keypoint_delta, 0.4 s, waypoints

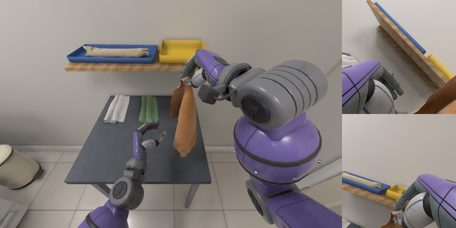R 40 188 319, -42 76 50, -1 -55 83, 0, tips 15 46 122, 22 56 125, 4 54 124, -13 51 122. L -41 379 308, 74 3 67, 66 16 -73, 31, tips 15 -23 124, 21 -70 125, 4 -70 125, -13 -70 121. Base. Head 0 45. Camera 560, 0 70 71, 100 0 0

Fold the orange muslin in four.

R500500500500502496500497504t502514494i498487495m501497498r500500500 L535512503482486524484502508t501493499i500503499m500502499r500502500 B500500500
